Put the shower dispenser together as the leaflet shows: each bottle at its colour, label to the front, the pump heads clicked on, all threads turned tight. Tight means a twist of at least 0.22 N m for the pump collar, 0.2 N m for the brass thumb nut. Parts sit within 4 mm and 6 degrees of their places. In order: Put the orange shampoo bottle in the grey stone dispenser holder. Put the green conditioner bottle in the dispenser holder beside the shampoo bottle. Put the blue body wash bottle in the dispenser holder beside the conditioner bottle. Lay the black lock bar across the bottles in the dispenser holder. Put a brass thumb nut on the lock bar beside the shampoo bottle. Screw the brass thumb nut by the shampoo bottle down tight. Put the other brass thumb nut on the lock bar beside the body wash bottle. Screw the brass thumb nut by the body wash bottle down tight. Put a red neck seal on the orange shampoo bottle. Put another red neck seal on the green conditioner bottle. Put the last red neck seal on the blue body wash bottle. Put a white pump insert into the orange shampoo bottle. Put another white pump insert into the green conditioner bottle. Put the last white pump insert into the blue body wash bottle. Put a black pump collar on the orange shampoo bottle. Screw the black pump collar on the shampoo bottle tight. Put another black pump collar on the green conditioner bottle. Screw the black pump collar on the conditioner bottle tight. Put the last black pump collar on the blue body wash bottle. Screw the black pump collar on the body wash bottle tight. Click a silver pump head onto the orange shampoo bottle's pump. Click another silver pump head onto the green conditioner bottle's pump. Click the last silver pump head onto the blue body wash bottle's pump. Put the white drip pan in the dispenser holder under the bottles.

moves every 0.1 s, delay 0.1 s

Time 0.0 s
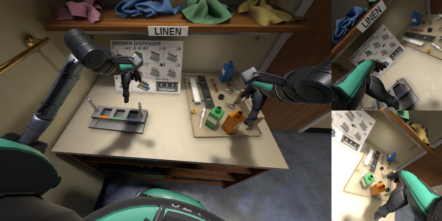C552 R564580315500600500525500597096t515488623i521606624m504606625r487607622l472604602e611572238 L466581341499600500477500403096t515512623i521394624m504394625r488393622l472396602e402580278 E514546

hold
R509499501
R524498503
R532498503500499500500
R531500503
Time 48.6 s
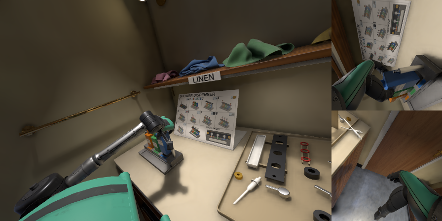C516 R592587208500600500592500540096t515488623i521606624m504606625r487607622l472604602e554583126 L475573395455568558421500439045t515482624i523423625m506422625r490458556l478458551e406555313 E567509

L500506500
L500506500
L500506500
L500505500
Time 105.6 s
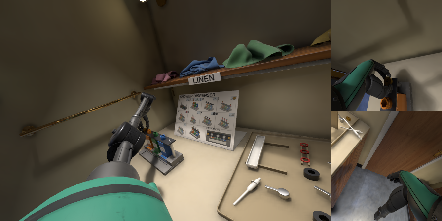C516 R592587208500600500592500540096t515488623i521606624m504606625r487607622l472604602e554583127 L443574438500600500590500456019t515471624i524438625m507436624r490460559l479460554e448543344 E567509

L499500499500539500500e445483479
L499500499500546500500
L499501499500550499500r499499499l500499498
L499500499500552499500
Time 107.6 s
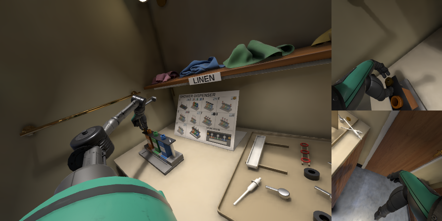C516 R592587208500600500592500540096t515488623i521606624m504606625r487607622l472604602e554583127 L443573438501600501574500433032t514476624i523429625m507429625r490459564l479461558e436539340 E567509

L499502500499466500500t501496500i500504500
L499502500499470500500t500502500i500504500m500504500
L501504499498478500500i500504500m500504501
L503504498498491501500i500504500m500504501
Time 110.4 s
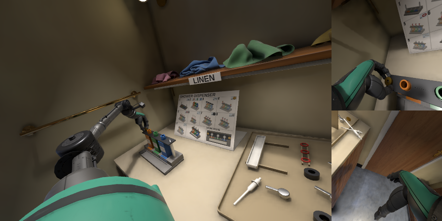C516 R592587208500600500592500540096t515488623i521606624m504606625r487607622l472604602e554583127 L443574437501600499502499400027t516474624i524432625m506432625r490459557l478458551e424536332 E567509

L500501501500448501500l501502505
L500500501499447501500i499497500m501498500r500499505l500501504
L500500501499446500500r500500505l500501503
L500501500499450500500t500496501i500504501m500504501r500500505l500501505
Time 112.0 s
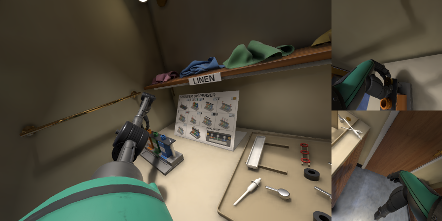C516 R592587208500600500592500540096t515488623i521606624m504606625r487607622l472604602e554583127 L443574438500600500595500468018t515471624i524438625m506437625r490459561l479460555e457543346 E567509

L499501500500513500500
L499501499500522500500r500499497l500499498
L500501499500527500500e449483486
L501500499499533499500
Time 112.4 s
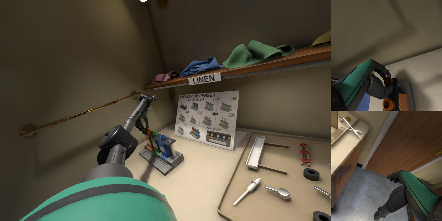C516 R592587208500600500592500540096t515488623i521606624m504606625r487607622l472604602e554583127 L443574438499600501584501445018t516471624i524439625m505437625r490459558l478459553e442541342 E567509

L501501499499541499500t499485496r500499498l500499498
L501501499500548499500
L500501498500551498500
L500501498500552498500
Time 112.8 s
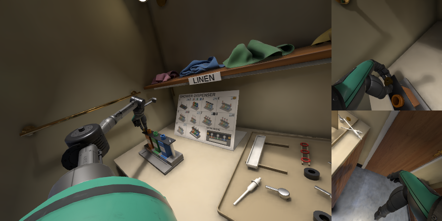C516 R592587208500600500592500540096t515488623i521606624m504606625r487607622l472604602e554583127 L443574438499600499536499407018t516470624i524438625m505436625r490458556l478458551e427533334 E567509

L500500499501552499500
L500500500501551499500t499488496m501509496r499499500
L500499500501550499500
L500499500502543499500t500493498i499505499m500505498
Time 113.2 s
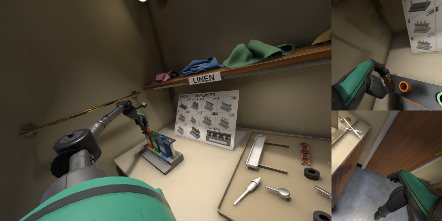C516 R592587208500600500592500540096t515488623i521606624m504606625r487607622l472604602e554583127 L442574437499600499468498405018t515470624i524438625m506436625r490457556l478458551e425536333 E567509

L501498500502528499500t500499500i500501500m499501500r501501500
L500498500501505499500t501500500i500499500m499499500
L500499500499479499500t500501500i500498500m500498500
L500500499499461500500i500497500m500497500e477490484
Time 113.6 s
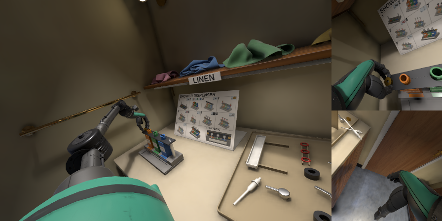C516 R592587208500600500592500540096t515488623i521606624m504606625r487607622l472604602e554583127 L442574437500600499464499407022t515472624i525436625m506434625r491458556l478458551e427538335 E567509

L500500499499452500500t500501500i500497500m500497500
L500500499499450500500t500505500i500494500m500495500r500501502l500501501
L501501500499448500500i499494500r499501506l501502506
L501501501499447501500i499496500r499501505l500501504
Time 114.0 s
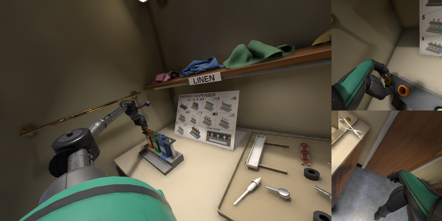C516 R592587208500600500592500540096t515488623i521606624m504606625r487607622l472604602e554583127 L443574437501600499523499403031t515476624i524430625m506430625r491459559l478460553e425533332 E567509

L501500501499446501500m501499500l500501503
L500500501500448501500t500497500i500503500m501502500r500500505l500501505
L499501500500459500500t500495500i500505500m500505500
L499503499499471500500l501500503
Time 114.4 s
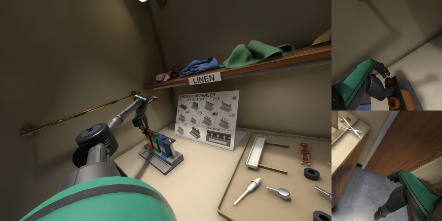C516 R592587208500600500592500540096t515488623i521606624m504606625r487607622l472604602e554583126 L442573438500600501582500443026t515474624i524432625m506432625r490459565l478461560e438539341 E567509

L498502499499478500500t500496500i500505500m500505500r500500501
L499502499499480500500t500501500i500505500m500505500
L499502500499480500500t500497499i500501499m500501499
L502503499498486500500t501490498i499502499m500502499r500500497l500500498
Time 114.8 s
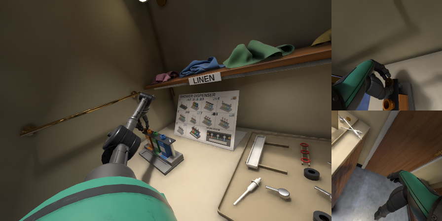C516 R592587208500600500592500540096t515488623i521606624m504606625r487607622l472604602e554583127 L442574438501600501594500465023t514475624i524437625m506437625r490460566l479461560e454545346 E567509

L503504499498495500500t502482495i499504498m500504497
L501503499499501501500t502487497m500504499r500500497l501500497
Lm500504499r500500497
Lt502487496i499506498m500504498l501499497
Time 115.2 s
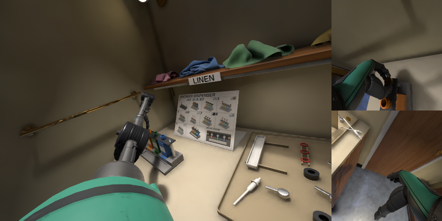C516 R592587208500600500592500540096t515488623i521606624m504606625r487607622l472604602e554583127 L443574438500600500595500468019t514471624i523436624m506437624r490460562l479461556e458544346 E567509

Lr500500497
Lt502486496i499508498m500506498r500500497l500500498
L499502500500502499500l500500498
L498502500500508499500r500499497l500500498
L499502500500516500500
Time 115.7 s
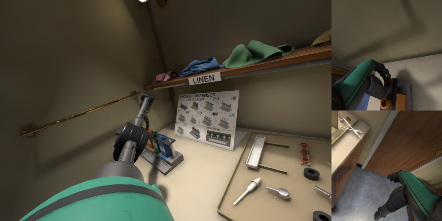C516 R592587208500600500592500540096t515488623i521606624m504606625r487607622l472604602e554583127 L443574438500600500594500466018t515471623i523437624m506438624r490460559l479460553e454545346 E567509

L500501500500521500500t501485496l500499498
L501502500499522499500e460477487
L501502500499524499500m500504499r499499499
L501502500499535499500e463474480
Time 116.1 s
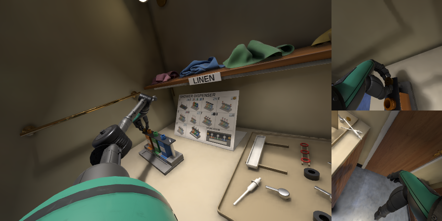C516 R592587208500600500592500540096t515488623i521606624m504606625r487607622l472604602e554583127 L443574438499600500579501439018t515471624i523437625m506438624r490458557l478459551e438538341 E567509

L501502499500546499500
L501502499500552498500
L501502499500553498500
L501502500500553499500t501487496m499506497r500499499l500499500
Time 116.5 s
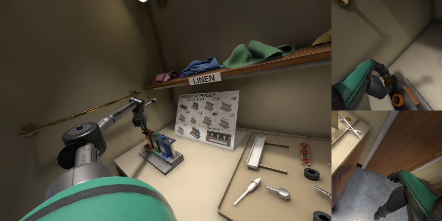C516 R592587208500600500592500540096t515488623i521606624m504606625r487607622l472604602e554583127 L443574438500600499523500403018t515469623i524435625m506437625r490458556l478459551e425531332 E567509

L501501500501552499500
L501500500501549499500
L500499501501546499500
L501499501501538499500t500493498i499505499m500504499
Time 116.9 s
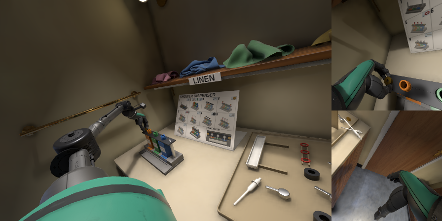C516 R592587208500600500592500540096t515488623i521606624m504606625r487607622l472604602e554583127 L442575437499600499464499407018t514469623i523436625m505437624r490457556l478458551e427537335 E567509

L501499500501524499500t500499500i500501500m500501500
L501498500501506500500t499500500i500499500m500498500
L500498500500486500500t500500499i500498500m500497500
L500500499499472500500t500500499i500497500m500497500
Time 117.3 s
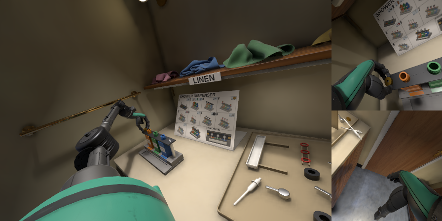C516 R592587208500600500592500540096t515488623i521606624m504606625r487607622l472604602e554583126 L442574438500600500442500419022t514473624i523435625m505436624r490457556l478458551e430538337 E567509

L500501498499465499500t500501500i500496500m500497500
L501501499499459500500t500503500m500497500
L501501500499453500500i500498500
L501501500499448500500t501503500i500498500m500497500r500502504l501502503
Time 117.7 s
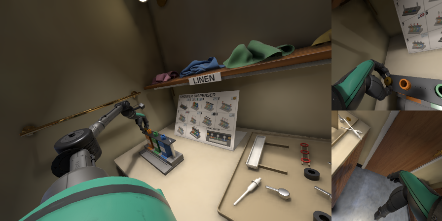C516 R592587208500600500592500540096t515488623i521606624m504606625r487607622l472604602e554583127 L443575437500600499498499400028t514475623i523431625m505432624r490457556l478458551e424532331 E567509

L500500500499445500500t501502501m501497501r500501504l500501502
L501500501499446500500t501502501r500502507l501502505
L500500502500448501500t500500501m501499501r500501507l501501507
L499501500500457501500t500495500i500503500m500505500r500501506
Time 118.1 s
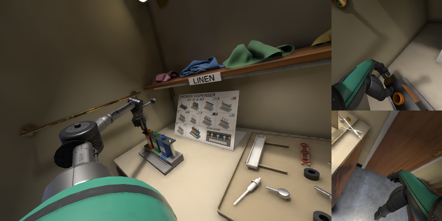C516 R592587208500600500592500540096t515488623i521606624m504606625r487607622l472604602e554583127 L443574438501600500559499419033t515477624i523430625m506429625r490459562l478460555e433532338 E567509

L498502499499469500500
L498501499499478500500t500495500i500503501m500505500
L498502499499481500500t500496500i500503500m500505500e536527514
L499503499499481500500t501500500i500504500
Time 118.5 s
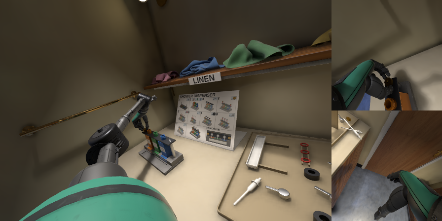C516 R592587208500600500592500540096t515488623i521606624m504606625r487607622l472604602e554583127 L442574438500600501588500453024t514474625i523433626m506436625r490460566l479461560e447544344 E567509

L499501500499481500500t501497499i500501500m500501500
L501503499498487500500t502489497i500503499m500502498r500500498l500500498
L503503499499496500500t503482495i499505498m500504497r500500497l500500497
L501504499499501501500r500500497
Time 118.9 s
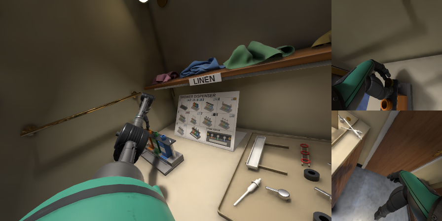C516 R592588208500600500592500540096t515488623i521606624m504606625r487607622l472604602e554583127 L443575438501600500595499470021t514473624i523436625m506437625r490460565l479461559e459544346 E567509

Lt503485496i499505499m499507498r500500497l501500497
Lt503484496r500500497
Lr500500497l501499498
Lt502484496r500500497l500500498
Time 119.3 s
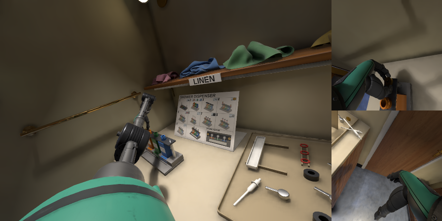C516 R593588208500600500592500540096t515488623i521606624m504606625r487607622l472604602e554583127 L443575438500600500595500468019t514471624i523437625m506438624r490460561l479460555e458545346 E567509

L499503500499502499500
L498503500500508499500i500505498r500499497l500500498
L498503500500515499500
L500502500499519500500
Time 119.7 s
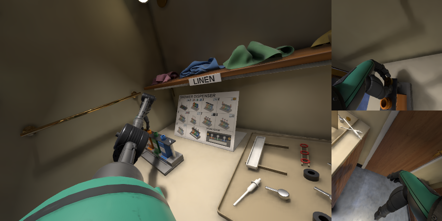C516 R592588208500600500592500540096t515488623i521606624m504606625r487607622l472604602e554583127 L443575438500600501592501462018t514472624i523437624m505439624r490460558l479460553e450546345 E567509

L501502500499520500500m500504498r500499499l500499499e461476488
L501502500499520499500
L500502499499527498500
L501502500499540498500t500485495r500499499l500499499
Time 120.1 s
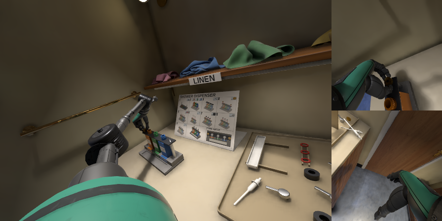C516 R592587208500600500592500540096t515488623i521606624m504606625r487607622l472604602e554583127 L443574438499600500579501438018t515470624i524436624m505438624r490459557l478459552e436535340 E567509

L500502499500549498500
L500502499500553498500
L500502500500553499500
L501501500501552499500t499488496i499508498m501507497r499499499
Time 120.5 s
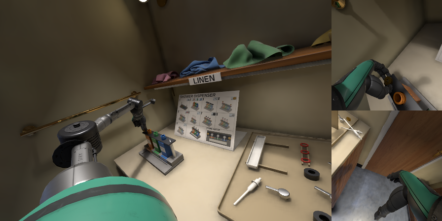C516 R592587208500600500592500540096t515488623i521606624m504606625r487607622l472604602e554583127 L443575438500600499514499401018t515469623i524435624m505437624r490458556l478458551e425530332 E567509

L501501500501550499500
L501500501501548499500
L501499501501544499500t500490497i499506498m500506498
L501498501501531499500t500496499i499502499m500502499
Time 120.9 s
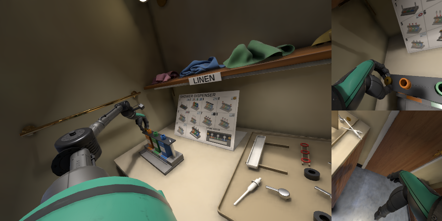C516 R592587208500600500592500540096t515488623i521606624m504606625r487607622l472604602e554583127 L442575438500600499450499413019t514471623i524437624m507437624r490457556l478458551e429537336 E567509

L501498500501516499500t500499500i500499500m500499500
L501498499500495500500t500500499i500497500m500498500
L501499499499478500500t500500499i500497500m500497500
L500501498499468500500t500500499i500497500m500497500
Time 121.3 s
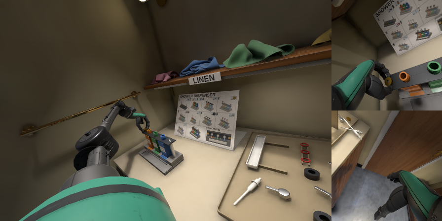C516 R592587208500600500592500540096t515488623i521606624m504606625r487607622l472604602e554583126 L442575438500600500446500416023t513473624i524435624m507436624r490457556l478458551e429537335 E567509

L501501499499462500500t501502500i500496500m500496500
L500501499499455500500i500498500
L500501500499450500500
L500500500499446500500t501502501i500499501m500498501r500502504l501502503
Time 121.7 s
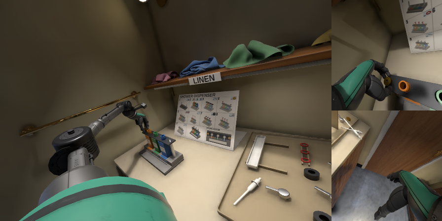C516 R592587208500600500592500540096t515488623i521606624m504606625r487607622l472604602e554583127 L442575437500600499499499400028t514475623i524431624m507432624r490457556l478458551e424529331 E567509

L501500500499445500500t501502501i500498501m500498501r500501503l500501503
L501500501500446501500t501502501r500502507l501502505
L500500502500452501500t500497500i500502500m500503500r500501508l501501506
L498501500499464500500t500495500i500504500m500504500e532534521
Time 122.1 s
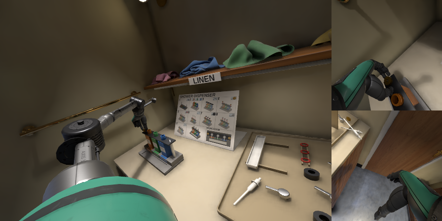C516 R592587208500600500592500540096t515488623i521606624m504606625r487607622l472604602e554583127 L443574438500600500566500425032t515477624i524430625m507430625r490460561l478460555e435532338 E567509

L497502499499476500500m500504500
L497501499499482500500t500496500i500504500m500504500l500500501
L497503499499483500500t500501500i500504500m500504500
L499504499499482499500t501499499i500499500m500499500
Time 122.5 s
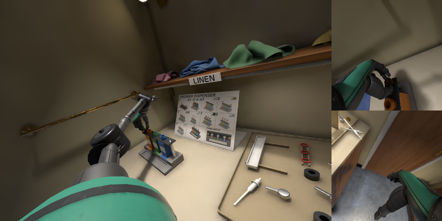C516 R592587208500600500592500540096t515488623i521606624m504606625r487607622l472604602e554583127 L443574438500600501587500451024t515474625i524435625m507435625r490460566l479461559e448545344 E567509

L500503499499483500500t501493499i499500500m500500499r500500499
L502502499499487500500t502486497i499503499m500503499r500500497l500500497
L502502499499495501500t502481495i499507498m499507498l501500497
L501503499499501501500r500500497
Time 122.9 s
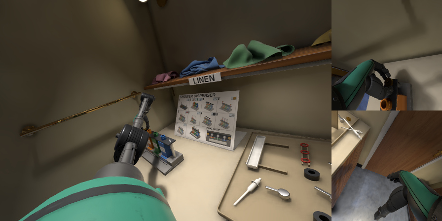C516 R592587208500600500592500540096t515488623i521606624m504606625r487607622l472604602e554583127 L443575438501600500595499470020t514472624i523436625m507436624r490460564l478461558e459545346 E567509

Li500506498m499508497r500500497l501499498
Lt502485496l501499498
Lt501485496r500500497l500500498
Ll500500498
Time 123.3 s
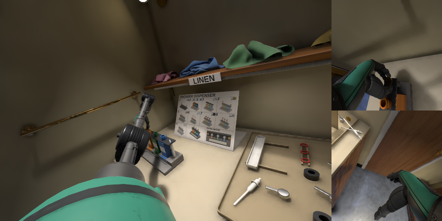C516 R592587208500600500592500540096t515488623i521606624m504606625r487607622l472604602e554583127 L443575438500600500595500468019t515471624i524437624m506437624r490460561l479460555e458546346 E567509

L499502500500501499500r500499497l500500498
L498502500500506499500
L498502500500513500500r500499498l500499498
L499502500499517500500
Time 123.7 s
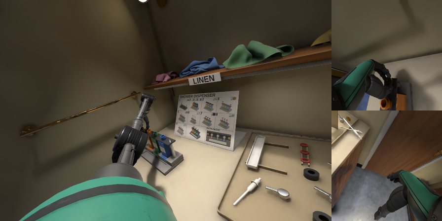C516 R592588208500600500592500540096t515488623i521606624m504606625r487607622l472604602e554583127 L442575438500600501592500461018t516471624i524438624m505438624r490459558l479460552e452547345 E567509

L500501500499519500500i499505499m500506498r500499498
L501502500499519499500e465461487
L501502499499519499500t498484495r500499499l500499499
L501502499500529498500
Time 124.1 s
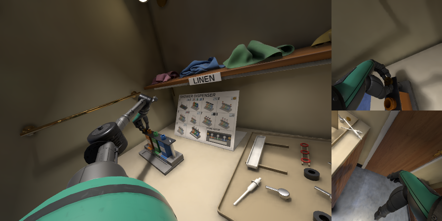C516 R592587208500600500592500540096t515488623i521606624m504606625r487607622l472604602e554583127 L443574438499600500577501436018t516470624i524437625m505437624r490458556l478458551e438535340 E567509

L501502500500542499500
L500502498500551498500
L500502499500553499500
L500502500500552499500
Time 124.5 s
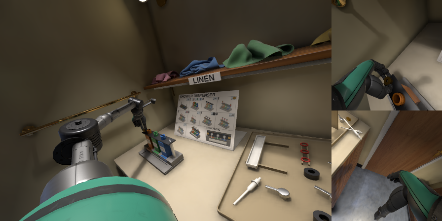C516 R592587208500600500592500540096t515488623i521606624m504606625r487607622l472604602e554583127 L443575438500600500527500404018t515469623i524436625m505436625r490458556l478458551e426527332 E567509

L500501500501551499500t499487496i499507498m501509497r499499499
L500501500501549499500
L501500501501546499500
L501498501501541499500t499491498i499505499m500506498
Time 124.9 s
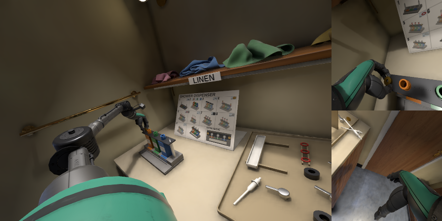C516 R592587208500600500592500540096t515488623i521606624m504606625r487607622l472604602e554583127 L442575438500600499454499411018t515470624i524437625m507436625r489457556l478458551e426535334 E567509

L501497501501528499500t500497499i500501499m499502499
L501497500t500499500i500499500m499499500
L500497499500493500500t500500499i500497500m500498500
L500498499499479500500t500500499i500497500m500497500e476486485
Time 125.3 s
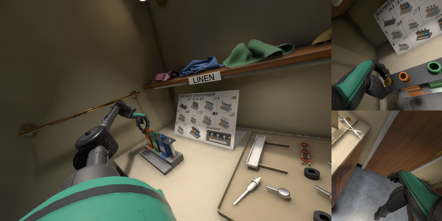C516 R592587208500600500592500540096t515488623i521606624m504606625r487607622l472604602e554583127 L442574438500600500443500418022t515473624i524436625m506436625r489457556l478458551e432537337 E567509

L500500498499471500500t500500499i500496500m500496500
L501501499499466500500t500504500i500495500m500495500r500501502l500501501
L501502499499459500500i500496501r500501504l500502504
L501501500499453500500t500504501i500497501r501503505l501503504
